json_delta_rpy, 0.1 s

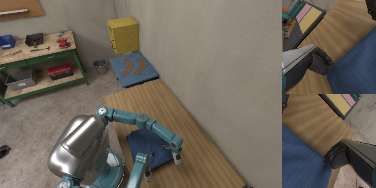R 500 -37 859, -18 26 -95, 55 -77 -32, 1, tips 15 39 123, 21 54 125, 5 56 125. L 673 90 860, -18 26 -95, -55 77 32, 2, tips 15 -38 123, 21 -55 126, 4 -56 124. Base. Camera 521 -241 1924, -15 65 -75, 98 20 -2

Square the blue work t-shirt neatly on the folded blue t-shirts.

{"right": {"position": {"x": 1.6, "y": -1.3, "z": -0.8}, "rotation": {"roll": -0.9, "pitch": -0.3, "yaw": 0.0}, "grip": 0.49, "thumb": {"thumb_x": -0.2, "thumb_y": -4.0, "thumb_z": -0.1}, "index": {"index_x": -0.1, "index_y": 5.4, "index_z": -1.2}, "middle": {"middle_x": -0.3, "middle_y": 0.9, "middle_z": -1.0}}, "left": {"position": {"x": 1.1, "y": 0.1, "z": 0.0}, "rotation": {"roll": -0.3, "pitch": -0.6, "yaw": 0.0}, "grip": 0.47, "thumb": {"thumb_x": 0.4, "thumb_y": 3.0, "thumb_z": -0.2}, "index": {"index_x": 0.0, "index_y": -3.6, "index_z": -1.6}, "middle": {"middle_x": 0.9, "middle_y": -3.5, "middle_z": 0.0}}}
